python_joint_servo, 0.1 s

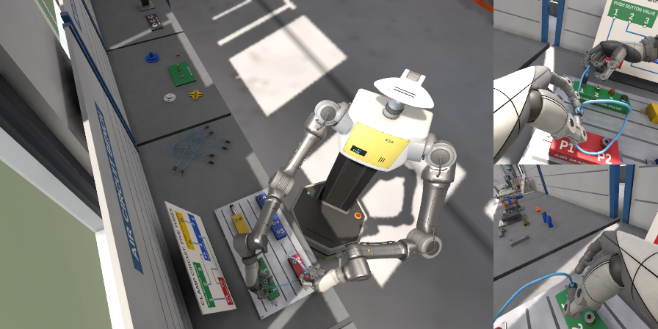R joints 43 15 -2 65 56 -65 12, 802 -147 100, -9 70 -71, 99 14 0, 15, tips 16 29 123, 18 73 123, 7 47 80, -11 43 71. L joints 37 25 -45 96 43 -46 63, 674 -40 109, -13 -71 -69, -99 16 3, 0, tips 18 -41 121, 26 -65 123, 7 -49 67, -11 -46 60. Torso joints 793. Base. Camera 1039 -129 1406, -48 -26 -84, -48 88 0
right.servo_j([0.747, 0.263, -0.026, 1.126, 0.981, -1.128, 0.205])
right.gripper.move(0.015)
right.move_thumb(0.016, 0.029, 0.123)
right.move_index(0.018, 0.073, 0.123)
right.move_middle(0.007, 0.047, 0.080)
right.move_ring(-0.011, 0.043, 0.071)
left.servo_j([0.650, 0.438, -0.782, 1.676, 0.748, -0.807, 1.103])
left.gripper.move(0.000)
left.move_thumb(0.018, -0.041, 0.121)
left.move_index(0.026, -0.065, 0.123)
left.move_middle(0.007, -0.049, 0.067)
left.move_ring(-0.011, -0.046, 0.060)
torso.move(0.793)
base.move(0.000, 0.000, 0.000)

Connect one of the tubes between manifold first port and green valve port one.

right.servo_j([0.713, 0.303, -0.006, 1.246, 0.989, -1.208, 0.259])
right.move_thumb(0.016, 0.029, 0.122)
right.move_index(0.017, 0.073, 0.123)
right.move_middle(0.007, 0.047, 0.081)
left.servo_j([0.636, 0.424, -0.786, 1.655, 0.722, -0.786, 1.097])
left.move_thumb(0.021, -0.066, 0.109)
left.move_index(0.023, -0.042, 0.109)
